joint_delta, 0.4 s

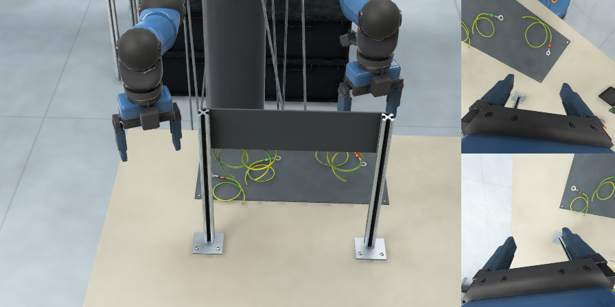R joints 20 10 105 0 -115 -20, 458 -351 982, 0 0 -100, 0 100 0, 94. L joints -17 15 98 0 -113 17, 498 88 982, 0 0 -100, 0 100 0, 94. Torso joints 794. Camera 1591 -523 1935, -73 21 -65, 30 96 -2

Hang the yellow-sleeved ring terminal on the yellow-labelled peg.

R494486522499513506492 L508488517502500493500
